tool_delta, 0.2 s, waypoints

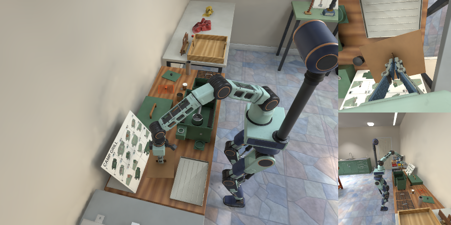R -97 1115 658, -1 100 1, -4 1 -100, 3. Base. Camera 1304, -3 74 68, 100 5 0

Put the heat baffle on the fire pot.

R520461463500501486497 B500500500
